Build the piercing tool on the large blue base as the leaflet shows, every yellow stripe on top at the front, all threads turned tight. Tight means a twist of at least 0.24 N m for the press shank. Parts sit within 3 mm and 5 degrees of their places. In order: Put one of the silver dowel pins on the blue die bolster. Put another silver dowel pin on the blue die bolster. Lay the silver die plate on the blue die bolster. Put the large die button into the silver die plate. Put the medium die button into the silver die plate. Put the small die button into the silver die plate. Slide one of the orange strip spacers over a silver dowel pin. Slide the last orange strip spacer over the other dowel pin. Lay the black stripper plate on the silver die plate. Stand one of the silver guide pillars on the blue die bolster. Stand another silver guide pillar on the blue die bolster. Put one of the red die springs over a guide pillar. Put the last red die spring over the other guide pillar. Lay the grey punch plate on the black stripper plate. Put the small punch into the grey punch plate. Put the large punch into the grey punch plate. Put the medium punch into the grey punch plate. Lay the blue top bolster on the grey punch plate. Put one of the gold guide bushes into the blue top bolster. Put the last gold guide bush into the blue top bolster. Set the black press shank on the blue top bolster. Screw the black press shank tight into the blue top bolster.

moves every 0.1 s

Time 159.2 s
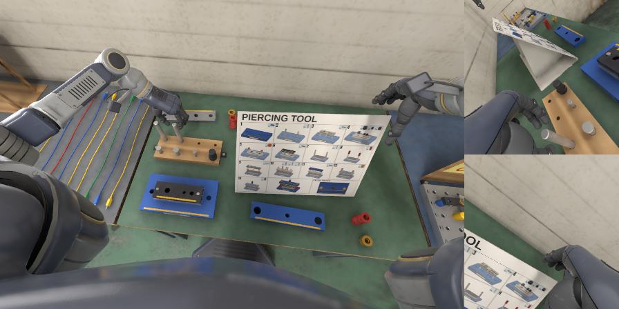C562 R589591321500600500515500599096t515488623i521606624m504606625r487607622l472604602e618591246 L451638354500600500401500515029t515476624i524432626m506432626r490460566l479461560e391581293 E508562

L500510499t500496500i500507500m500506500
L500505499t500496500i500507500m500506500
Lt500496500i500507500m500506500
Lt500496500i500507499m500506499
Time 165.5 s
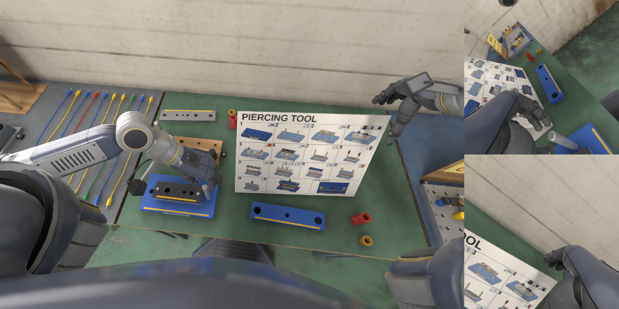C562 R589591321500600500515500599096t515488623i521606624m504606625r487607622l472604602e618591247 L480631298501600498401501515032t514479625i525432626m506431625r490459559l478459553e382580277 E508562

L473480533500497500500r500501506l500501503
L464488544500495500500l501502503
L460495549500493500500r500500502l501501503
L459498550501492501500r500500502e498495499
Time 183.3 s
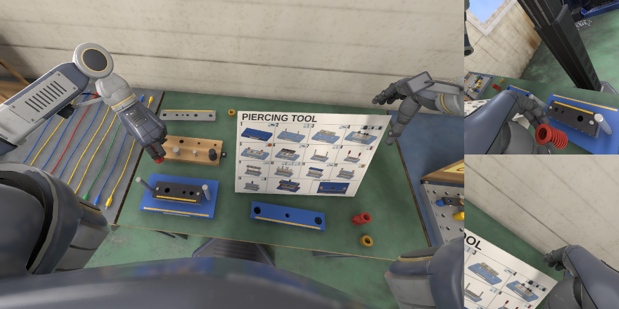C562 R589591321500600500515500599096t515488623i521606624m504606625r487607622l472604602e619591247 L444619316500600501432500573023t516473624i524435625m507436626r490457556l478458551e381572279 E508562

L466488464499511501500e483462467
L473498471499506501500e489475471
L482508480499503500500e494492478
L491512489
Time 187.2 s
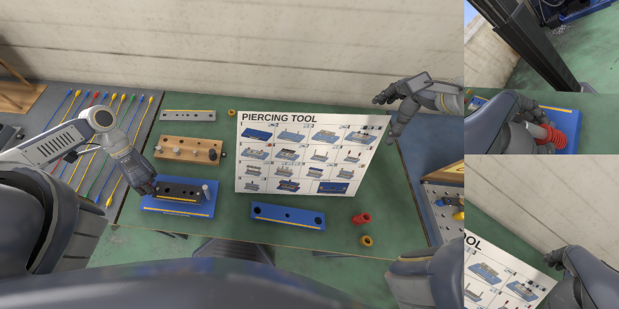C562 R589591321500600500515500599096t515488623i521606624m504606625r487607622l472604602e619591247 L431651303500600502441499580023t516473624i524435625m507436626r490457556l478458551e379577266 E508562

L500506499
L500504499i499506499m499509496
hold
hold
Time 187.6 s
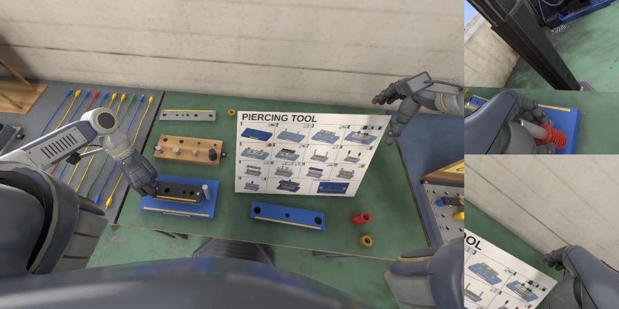C562 R589591321500600500515500599096t515488623i521606624m504606625r487607622l472604602e619591247 L431653303500600502441499580023t516473624i524435625m506437625r490457556l478458551e379578266 E508562

hold
Lt501493498i500503499m500504498
L500499499t499500500i500500499m501500500
L500498499t500501500i500498500m500498500
L500496499t500502500i500497500m500497500
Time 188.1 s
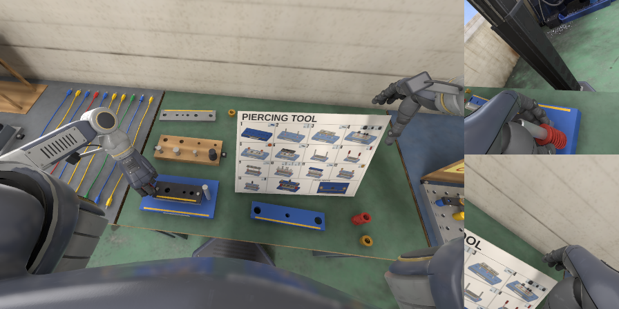C562 R589591321500600500515500599096t515488623i521606624m504606625r487607622l472604602e619591247 L431652303500600502441498580026t516475625i524434625m506435626r490457556l478458551e379578266 E508562

L500491499t500503500i500496501m499497500
L500483499t500507500i500493500m500491500r500501502l500501501
L500468499t500514500i500486500m500484500r501503503l501502505
L500456499t500511500r500501505l500501503e494478499
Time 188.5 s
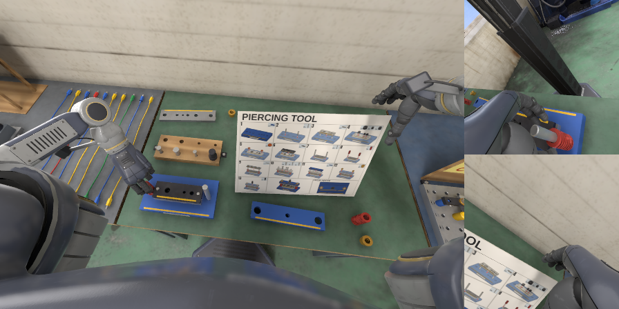C562 R589591321500600500515500599096t515488623i521606624m504606625r487607622l472604602e619591247 L431641304500600502441498580048t516485625i524423625m506422626r490459558l478460554e378575265 E508562

L503456498r500501503l501501505e495478501
L510461497r500499505l501501504e497483504
L527472495500499500500r500501505e501492513
L545484493500498500500r500501505l500501502e505500524
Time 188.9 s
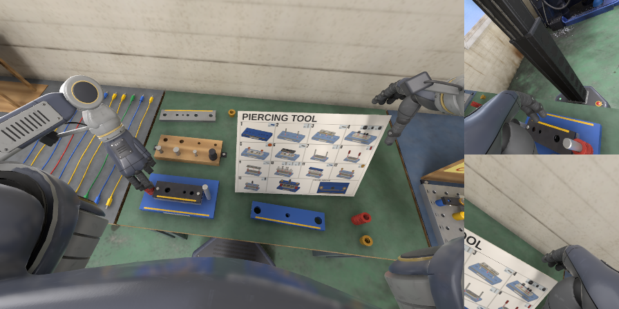C562 R589591321500600500515500599096t515488623i521606624m504606625r487607622l472604602e619591247 L439627302499600502440498580056t515489625i524418625m506418626r490459564l479461558e377567267 E508562

L558494492500496500500r500500502l500500502e509509532
L564499491500495499500r500500501l500500501e515513539
L566501490500493499500e519515542
L566502489500491499500e525514545
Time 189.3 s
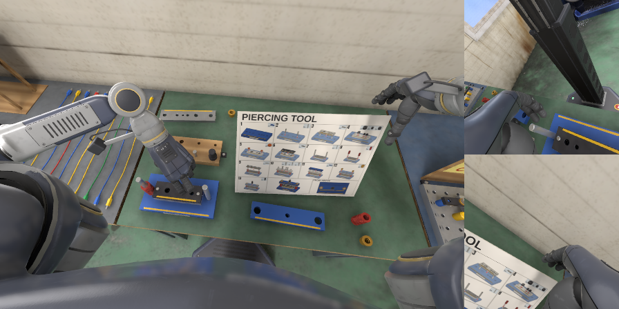C562 R589591321500600500515500599096t515488623i521606624m504606625r487607622l472604602e618591247 L467626298499600502433498574056t515489625i524418625m506417626r490460566l478461559e383572284 E508562

L566503490500490499500e530512547
L566503490500490499500
L566502490500489499500
L566502490500488499500e549510543
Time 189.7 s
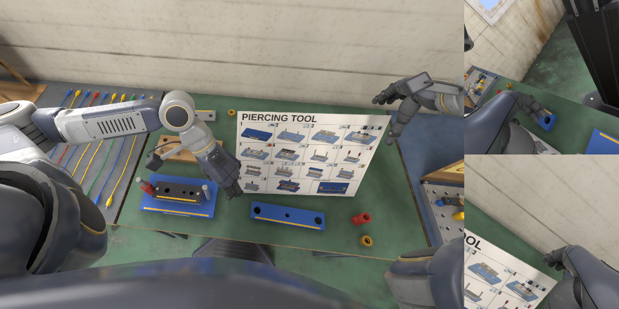C562 R589591321500600500515500599096t515488623i521606624m504606625r487607622l472604602e618591247 L496628294498600501422498563056t515489625i524418625m506417626r490460566l478461559e399577305 E508562

L566503490501489499500e554507540
L566503490501489498500e559506534
L566502491500489498500e562504528
L566502491500489499500
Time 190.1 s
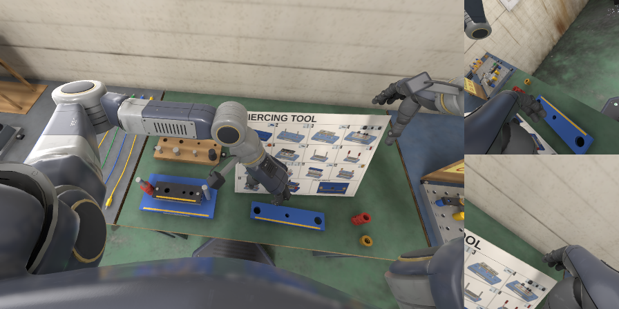C562 R589591321500600500515500599096t515488623i521606624m504606625r487607622l472604602e618591247 L525629289498600500413499550056t515489625i524418625m506417626r490460566l478461559e425579320 E508562

L566503491501489499500
L566503491501488498500
L566502491501488498500e564499502
L565503491501489499500e564497496
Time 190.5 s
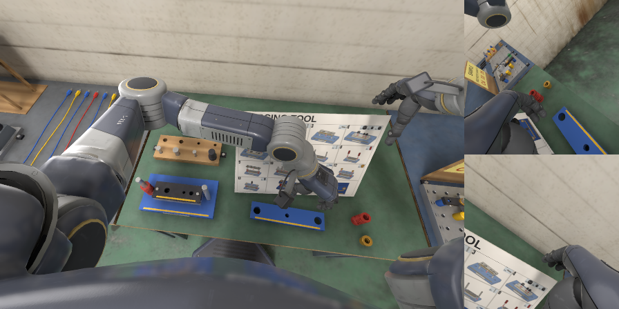C562 R589591321500600500515500599096t515488623i521606624m504606625r487607622l472604602e618591247 L554630285499600500406499534056t515489625i524418625m506417626r490460566l478461559e454580324 E508562

L565503491500489499500e563498489
L565505491500490499500e561498483
L565509492501491499500e559498477
L563513492501492498500e555499472
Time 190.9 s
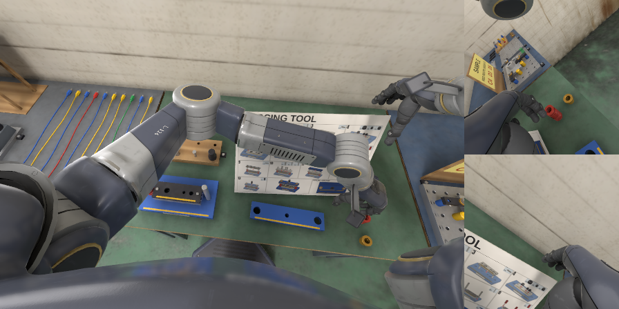C562 R588591321500600500515500599096t515488623i521606624m504606625r487607622l472604602e618591247 L582633280498600499402499521056t515489625i524418625m506417626r490460566l478461559e482579316 E508562

L558521493501494498500e550502467
L550529494501496499500
L534533496501497499500
L518531499
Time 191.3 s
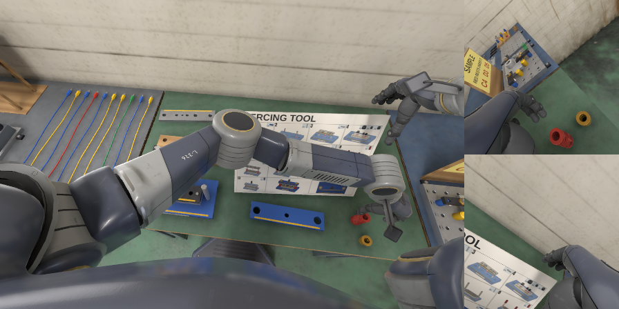C562 R588591321500600500515500599096t515488623i521606624m504606625r487607622l472604602e617591247 L601645278499600499401499516056t515489625i524418625m506417626r490460566l478461559e500581302 E508562

L506524501
L500516502
L499509501
hold
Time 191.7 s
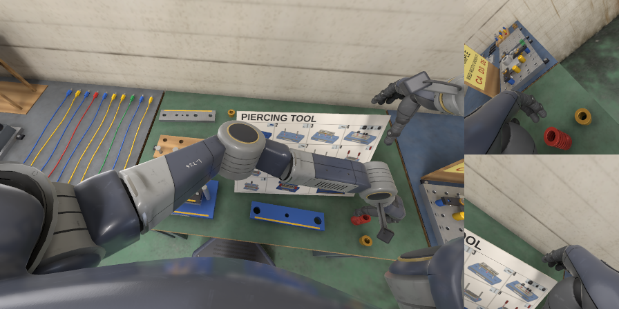C562 R588591321500600500515500599096t515488623i521606624m504606625r487607622l472604602e618591247 L603652278499600500401500515056t515489625i524418625m506417626r490460566l478461559e502585297 E508562

hold
hold
hold
hold
L497499499
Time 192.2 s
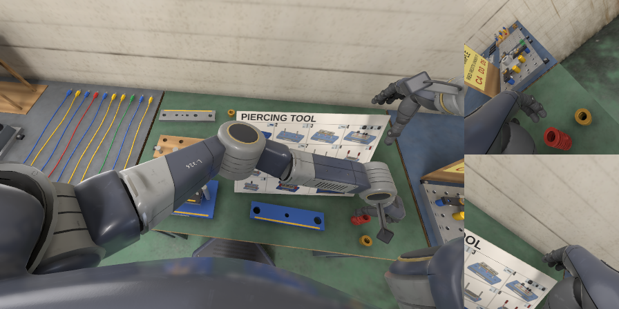C562 R588591321500600500515500599096t515488623i521606624m504606625r487607622l472604602e618591247 L603652278500600500401500515056t515489625i524418625m506417626r490460566l478461559e502585297 E508562

hold
L497499499
hold
hold
hold
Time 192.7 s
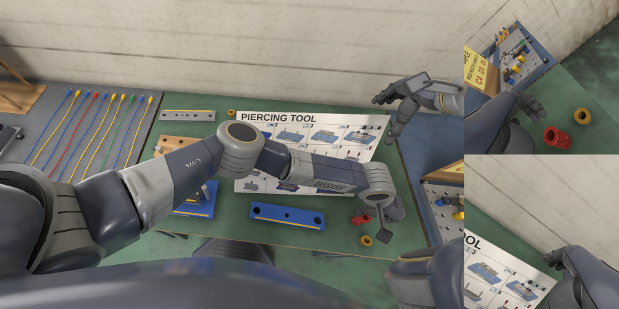C562 R588591321500600500515500599096t515488623i521606624m504606625r487607622l472604602e618591247 L602652278500600500401500515056t515489625i524418625m506417626r490460566l478461559e501585298 E508562

L500507499t500495500i500505500m500505500
L501514499500499499500
L500516499i500505500m500505500
L499513499t499496500i500505500m500505500
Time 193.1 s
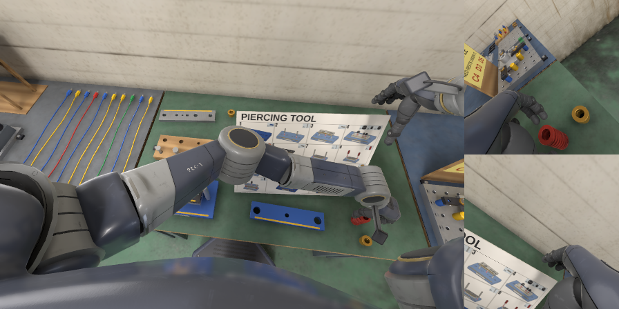C562 R588591321500600500515500599096t515488623i521606624m504606625r487607622l472604602e618591247 L603657278500600500401500514047t516485625i524423625m506422626r490460566l478461559e502587295 E508562

L499507499t499496500i500505500m500505500
Lt500496500i500505500m500506500
Lt500496500i500505500m500506500
Lt500495500i500505500m500506500
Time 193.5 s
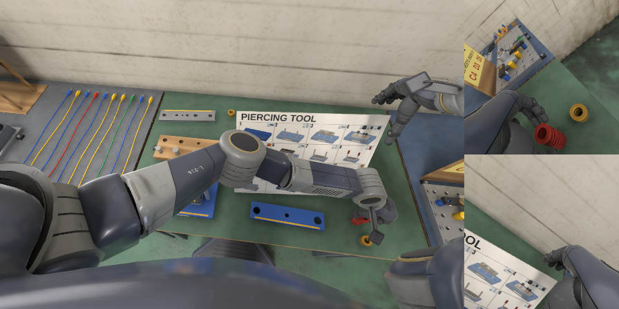C562 R588591321500600500515500599096t515488623i521606624m504606625r487607622l472604602e618591247 L603659278500600500401500514037t515480625i524429625m506429626r490460566l478461559e502588294 E508562

Lt500495500i500505500m500506500
Lt500495500i500505500m500506500
Lt500495500i500505500m500506500
Lt500494500i500505500m500501500
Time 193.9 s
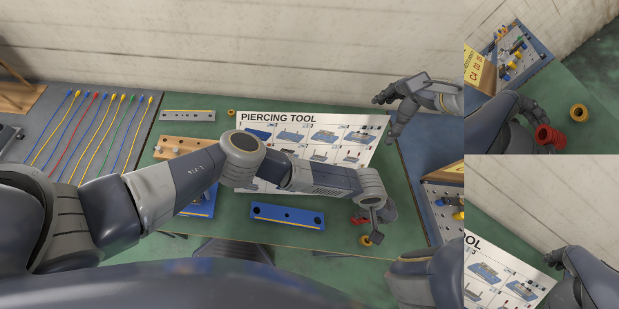C562 R588591321500600500515500599096t515488623i521606624m504606625r487607622l472604602e618591247 L603659278500600500401500514026t515476625i524435626m506435626r490460566l478461559e502588294 E508562

Lt500496499i499501500m500502499
Lt501491498i499503499m500505498r500500499l501500499
Lt501486496i499506498m500508497r500500497l501500497
Lt501485496i499508498
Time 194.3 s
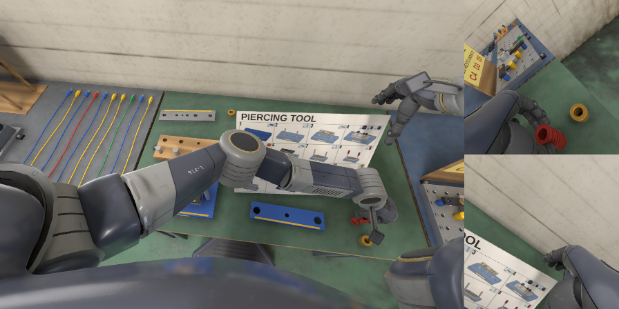C562 R588591321500600500515500599096t515488623i521606624m504606625r487607622l472604602e618591247 L603659278500600500401500514024t515474625i524435626m506436626r490460565l479461558e502588294 E508562

Lt501484496i499509498m500509497r500500497l501500497
Lr500500497l501500498
L498498499l500500498
L498494499r500500497l500500498
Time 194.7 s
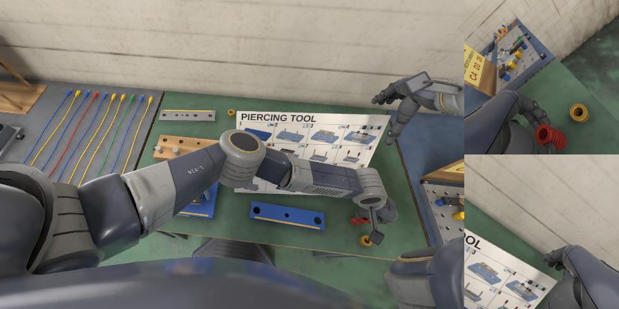C562 R588591321500600500515500599096t515488623i521606624m504606625r487607622l472604602e618591247 L603659278500600500401500514023t515474625i524436626m507436626r490460561l479461555e502588294 E508562

L498487499
L493480500r500499497l500499498e496489513
L485475501500501500500
L471473503500502500500
